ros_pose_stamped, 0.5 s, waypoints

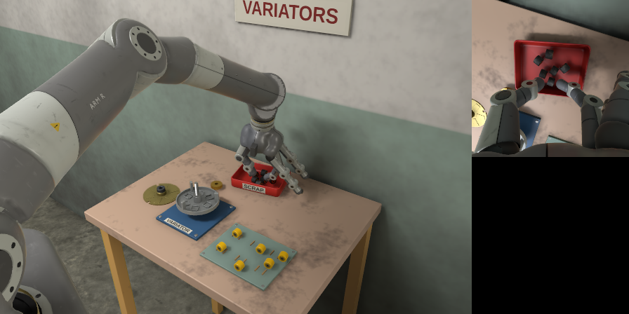R 744 379 53, 13 20 -97, 50 -86 -11, 23, tips 0 -24 175, 30 122 160, 0 22 178, -30 122 160. Camera 127 -366 665, 50 70 -50, 80 -59 -3
pose: {position: {x: 0.7439, y: 0.3793, z: 0.0527}, orientation: {x: -0.959, y: -0.255, z: -0.090, w: 0.082}}
gripper: {position: 0.0226}
thumb: {thumb_x: 0.0000, thumb_y: -0.0238, thumb_z: 0.1754}
index: {index_x: 0.0303, index_y: 0.1218, index_z: 0.1596}
middle: {middle_x: 0.0000, middle_y: 0.0220, middle_z: 0.1778}
ring: {ring_x: -0.0303, ring_y: 0.1217, ring_z: 0.1597}

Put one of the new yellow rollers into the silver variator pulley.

pose: {position: {x: 0.7084, y: 0.3181, z: 0.0732}, orientation: {x: -0.993, y: -0.081, z: -0.044, w: 0.069}}
gripper: {position: 0.0241}
thumb: {thumb_x: 0.0000, thumb_y: -0.0241, thumb_z: 0.1753}
index: {index_x: 0.0303, index_y: 0.1250, index_z: 0.1566}
middle: {middle_x: 0.0000, middle_y: 0.0227, middle_z: 0.1778}
ring: {ring_x: -0.0303, ring_y: 0.1247, ring_z: 0.1567}
